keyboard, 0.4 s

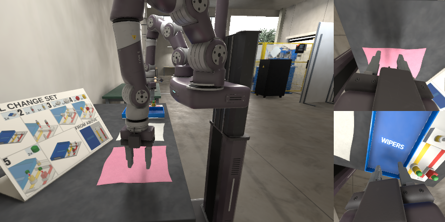R -121 261 1173, -1 100 1, -55 -2 84, 48. L -86 313 449, 0 100 -1, -99 0 10, 48. Base. Camera 1236, 0 29 96, 100 -1 0

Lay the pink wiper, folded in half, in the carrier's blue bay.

R> a2 f14 s94 q11 L> a28 f30 w28 q8
